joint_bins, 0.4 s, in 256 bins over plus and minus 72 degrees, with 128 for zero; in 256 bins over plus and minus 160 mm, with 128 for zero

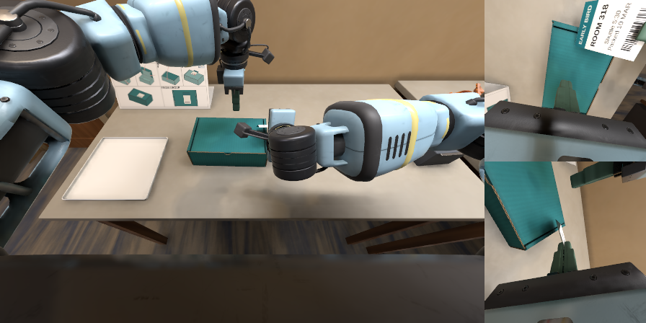R joints 122 28 -100 128 -151 95 12, 534 -84 168, 85 -2 -53, 53 0 85, 0. L joints 133 0 -106 49 -69 87 -46, 627 18 168, -1 0 -100, -100 4 1, 0. Torso joints 369. Base. Head 0 55. Camera 199 0 480, 57 0 -82, 0 -100 0

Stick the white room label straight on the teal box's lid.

135 93 117 103 138 128 146 0 124 128 126 129 126 124 128 0 132 128 128 128 128 128
